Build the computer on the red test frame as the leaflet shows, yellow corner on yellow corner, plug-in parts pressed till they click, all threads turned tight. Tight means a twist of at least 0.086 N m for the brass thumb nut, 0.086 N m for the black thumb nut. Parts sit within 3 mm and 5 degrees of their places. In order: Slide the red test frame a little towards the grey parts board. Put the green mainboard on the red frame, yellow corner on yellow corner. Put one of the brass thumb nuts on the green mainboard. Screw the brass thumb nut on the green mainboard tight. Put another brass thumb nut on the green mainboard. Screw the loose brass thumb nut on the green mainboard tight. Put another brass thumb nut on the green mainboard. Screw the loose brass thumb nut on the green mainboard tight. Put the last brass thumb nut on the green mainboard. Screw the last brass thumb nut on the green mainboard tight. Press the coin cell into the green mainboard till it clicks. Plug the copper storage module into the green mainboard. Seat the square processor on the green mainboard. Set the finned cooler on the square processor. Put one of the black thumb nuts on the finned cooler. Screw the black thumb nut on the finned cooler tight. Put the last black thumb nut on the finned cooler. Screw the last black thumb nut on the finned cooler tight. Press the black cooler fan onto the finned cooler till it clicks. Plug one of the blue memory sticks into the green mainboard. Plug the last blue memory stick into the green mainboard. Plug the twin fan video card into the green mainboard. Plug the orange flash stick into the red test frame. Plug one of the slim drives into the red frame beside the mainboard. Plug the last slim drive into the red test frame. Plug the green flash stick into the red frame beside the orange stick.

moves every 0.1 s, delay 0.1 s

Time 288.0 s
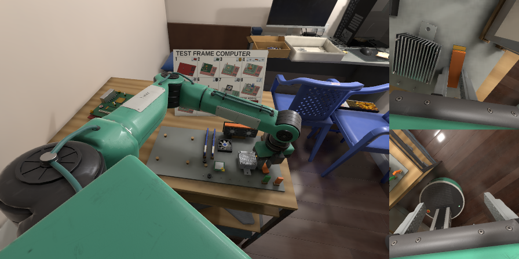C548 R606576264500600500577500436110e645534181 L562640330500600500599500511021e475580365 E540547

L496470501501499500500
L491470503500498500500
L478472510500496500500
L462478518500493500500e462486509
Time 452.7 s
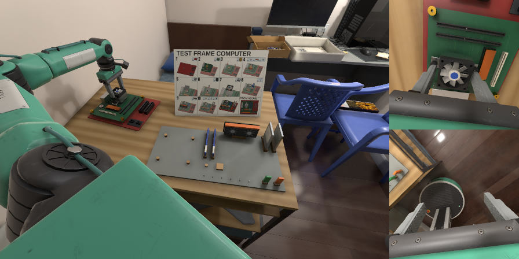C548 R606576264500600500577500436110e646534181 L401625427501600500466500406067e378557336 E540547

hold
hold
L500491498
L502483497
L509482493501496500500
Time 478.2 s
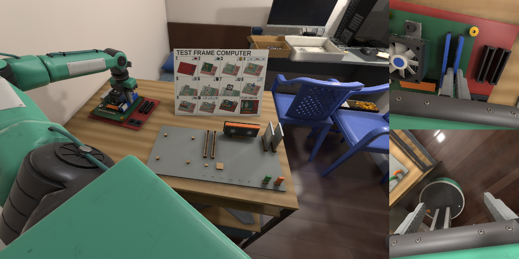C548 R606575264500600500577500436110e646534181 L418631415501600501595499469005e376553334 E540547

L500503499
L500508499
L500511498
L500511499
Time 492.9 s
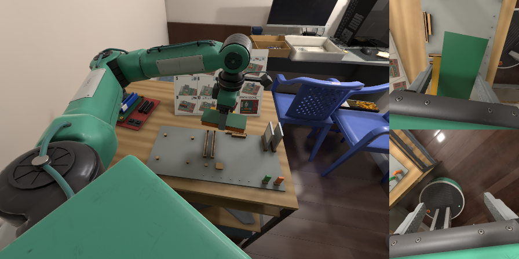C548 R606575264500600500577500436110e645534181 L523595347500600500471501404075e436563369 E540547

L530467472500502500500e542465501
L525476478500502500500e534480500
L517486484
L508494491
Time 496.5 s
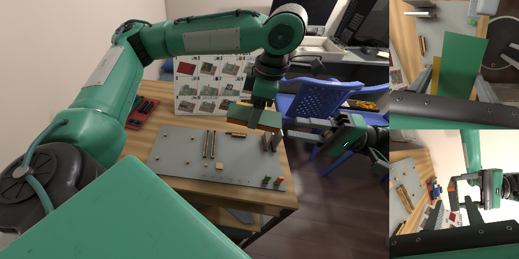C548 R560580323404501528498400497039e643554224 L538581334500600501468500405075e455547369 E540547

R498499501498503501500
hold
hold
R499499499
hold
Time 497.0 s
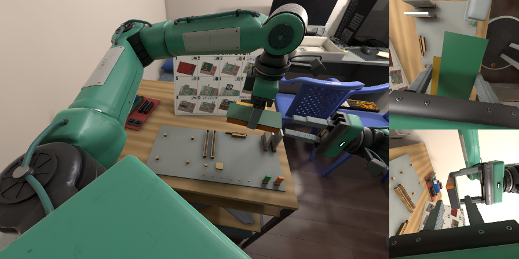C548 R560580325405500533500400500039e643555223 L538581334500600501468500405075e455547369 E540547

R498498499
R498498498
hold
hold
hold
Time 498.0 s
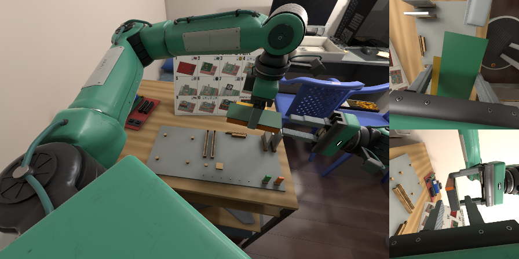C548 R558580325405500532500400499039e643555224 L538581334500600501468500405075e455547369 E540547

R494500502
R495500502
R495500501
R494499501
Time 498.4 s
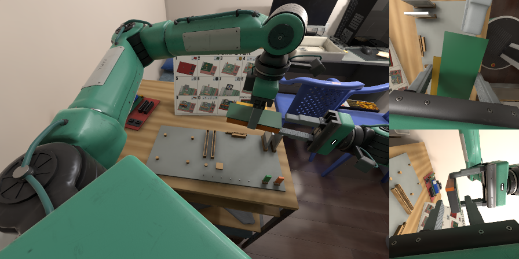C548 R556580326405500532500400499039e642556226 L538581334500600501468500405075e455547369 E540547

R494499501
R494499501
R494499501
R493499501e498499505
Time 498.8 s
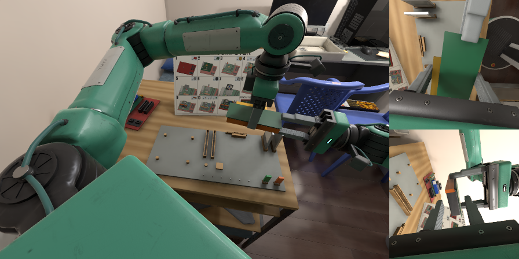C548 R554580327405500532500400499039e641556227 L538581334500600501468500405075e455547369 E540547

R494499500e498499505
R494499500e497500507
R494499501
R494499501
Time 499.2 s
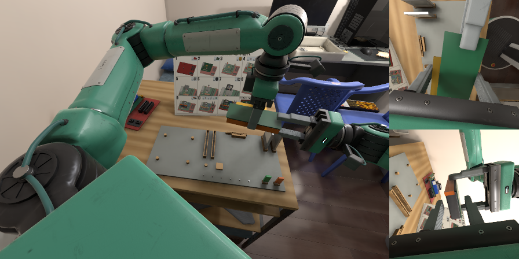C548 R551580328405500532500400499039e641556229 L538581334500600501468500405075e455547369 E540547

R494499500
hold
hold
R500499499
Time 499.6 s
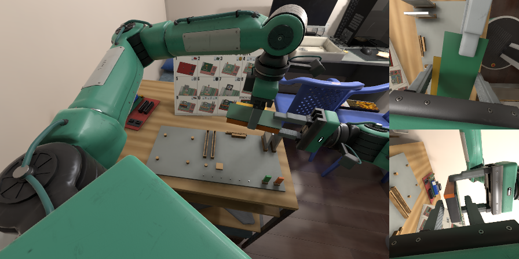C548 R550580329405500532500400499039e640556230 L538581334500600501468500405075e455547369 E540547

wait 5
R500500499
hold
hold
hold
R500499498501500500461
hold
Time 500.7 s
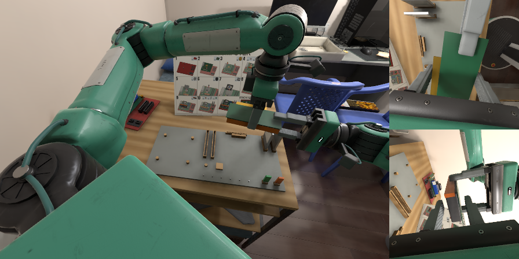C548 R550580329405500532500400499039e640557230 L538581334500600501468500405075e455547369 E540547

R500499499500500500500
R499499499
hold
hold
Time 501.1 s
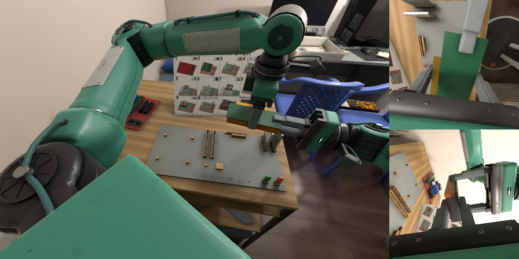C548 R550580329405500532500400499020e640557230 L538581334500600500468500405075e455547369 E540547

hold
hold
L500499499500501500513
hold
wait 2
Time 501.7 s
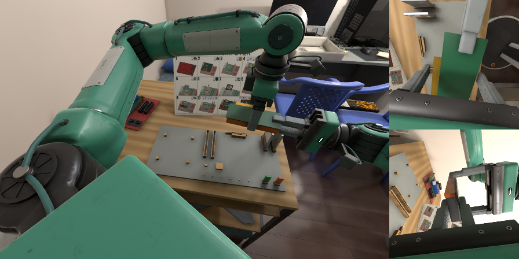C548 R550581329405500532499400499020e640557230 L538581334500600500467500406088e455547369 E540547

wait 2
L499494498e501494499
L499488498e500486498
L500483499e497481498
L500481499e499484498
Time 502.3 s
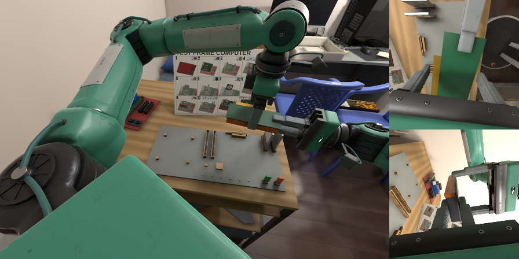C548 R550580329405500532499400499020e640556230 L538579334499600500467500406088e455544369 E540547

L500479499e501487498
L500479499e500484497
L500482499e500482496
L499485498e498485497
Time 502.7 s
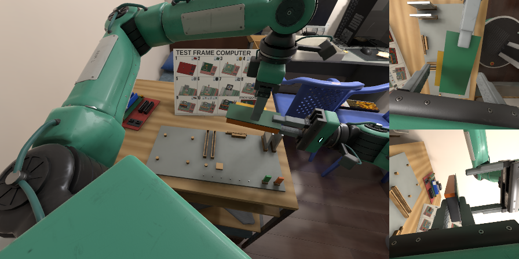C548 R550580329405500532499400499020e640556230 L538571334500600500467500406088e455537368 E540547

L499491498
hold
hold
R500498499494500503500
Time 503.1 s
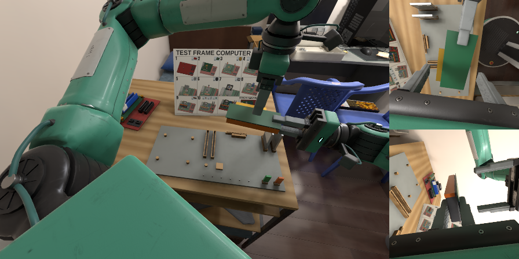C548 R550580329405500532499400499020e640557230 L538567334500600500467500406088e454533367 E540547

R500498499487500505500
R500498499482500507500
R499499499478500508500
R499499499474500509500e497485505
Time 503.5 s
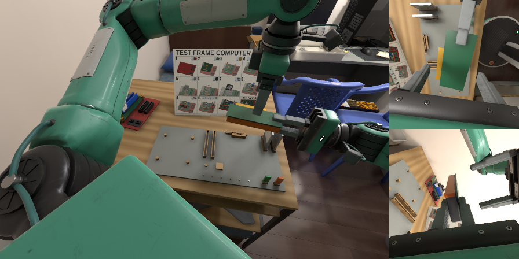C548 R550580329405500533505401515020e640555230 L538567334499600500467500406088e454533367 E540547

R499499499471500510500
R500498499469500511500
R500499498469500511500
R500498499468500511500e494484508
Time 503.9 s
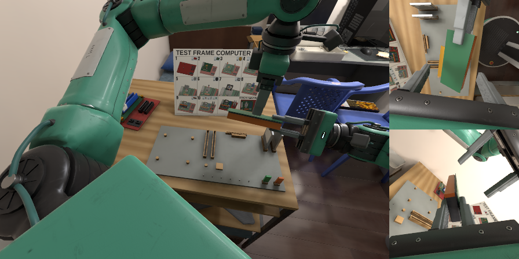C548 R550580329406500533519418554020e639548232 L538567334499600500467500406088e454533367 E540547

R500499499468500511500
R499499499469500511500
R499499498470500511500e493485508
R500498499473500510500
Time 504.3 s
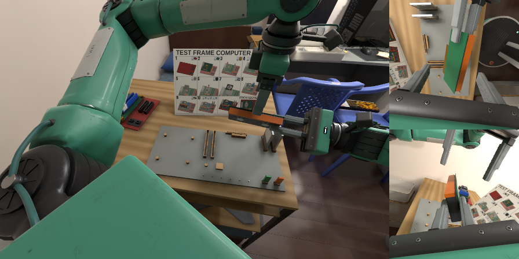C548 R550580329406500533529454584020e637541234 L538567334499600500467500406088e454533367 E540547

R500498499476500509500
R500499499480500507500
R500499499484500506500
R500498499491500504500
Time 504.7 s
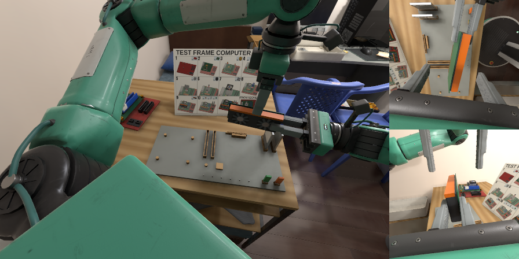C548 R550580329406501533533494594020e634535236 L538567334499600500467500406088e454533367 E540547

hold
hold
hold
L497499498500499499460
L494499498500499499460
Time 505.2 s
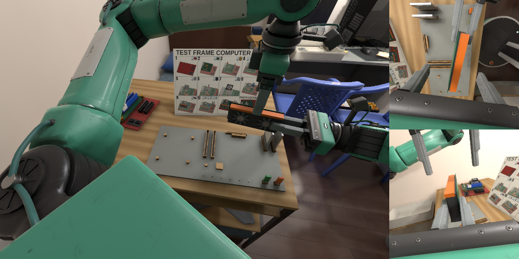C548 R550580329406500533533499594020e634535236 L538567334499600500467500406088e454533367 E540547

L493499498500499500460
L493499497500500500477
hold
L498499498
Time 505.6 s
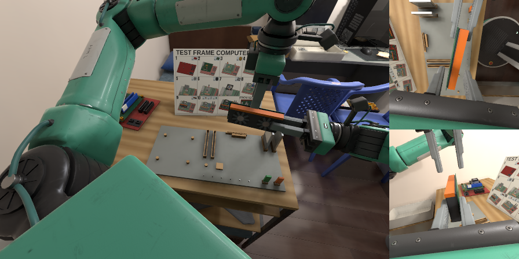C548 R550580329406500533533499594020e634535236 L536567333500600500468500405035e452533367 E540547

hold
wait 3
L500500499
L500503499
L501505498
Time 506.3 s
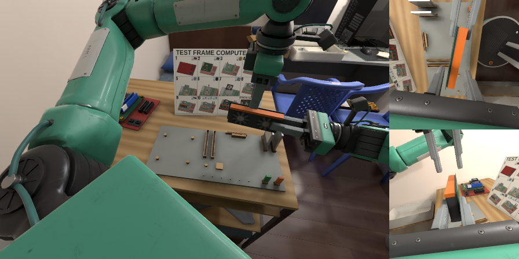C548 R550580329406500533533499594020e634535236 L535567333500600500468500405035e451533367 E540547

L500505498500500501500
L500505498
L500505499
L500505499
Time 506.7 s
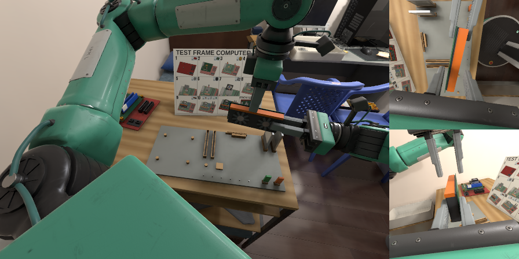C548 R550580329406500533533499594020e634535236 L536570333499600500468500405035e452535367 E540547

L499505499
L499505499
L500505499
L500505498
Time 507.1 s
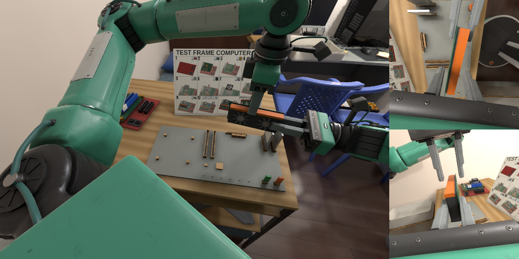C548 R550580329406500533533499594020e634535236 L536572333499600500468500405035e452536368 E540547

L500505498
L499505499
L499505499
L500505499
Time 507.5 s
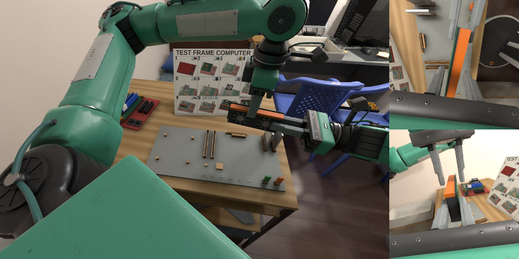C548 R550580329406500533533499594020e634535236 L536575333499600500468500405035e452537368 E540547

L500505499
L500505499
L499505498
L499504498
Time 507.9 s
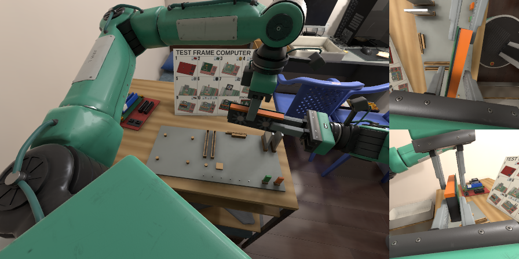C548 R550580329406500533533499594020e634535236 L536578333499600500468500405035e451538368 E540547

L500503499
L500501499
hold
hold
L500499499500500500465
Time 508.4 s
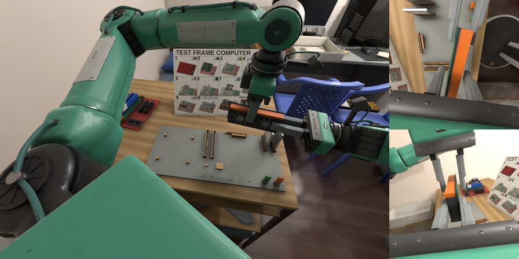C548 R550580329406500533533499594020e634535236 L536579333499600500468500405035e451539368 E540547

hold
hold
R499499498
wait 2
R499499498500499500521
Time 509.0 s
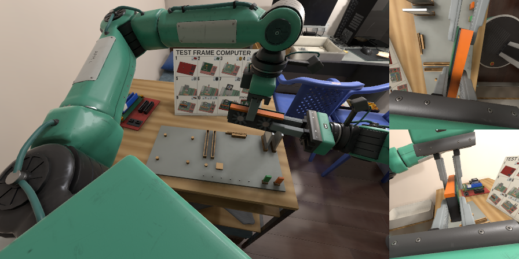C548 R550580329406500533533499594020e634535236 L536579333499600500468500405020e451539368 E540547

hold
R500499499
hold
hold
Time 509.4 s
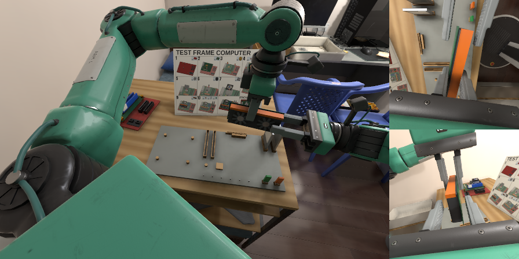C548 R550580329405500532532499595041e634534236 L536579333499600500468500405020e452539368 E540547

hold
R505499497500500500540
R510499495500500500540
R516499493501500500540
R519499492501500500540
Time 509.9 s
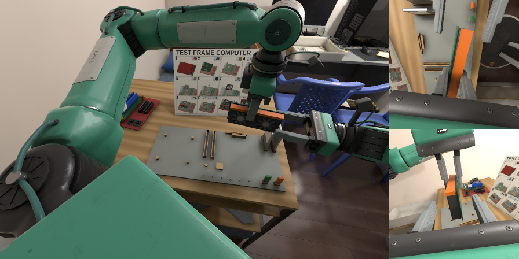C548 R553580328405500532532500595077e635534235 L536579333499600500468500405020e452539368 E540547

R521499492500500500525
R521499491499501500500e508504485
R521499488495504499500e510501477
R521498484491508497500e511496469 L499499498e499498500
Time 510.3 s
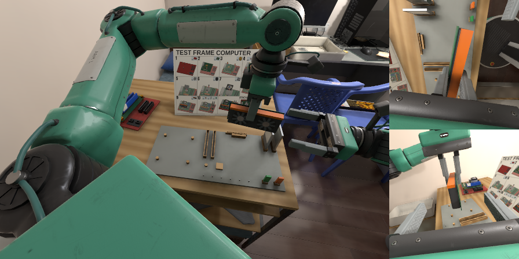C548 R562580324406500534534500594110e638535230 L536579333499600500468500405020e452539368 E540547

R519498482486512496500e510488463
R515497481483514495500e508485460
R515498479481516494500e504479458
R517498477479518494500e499472458
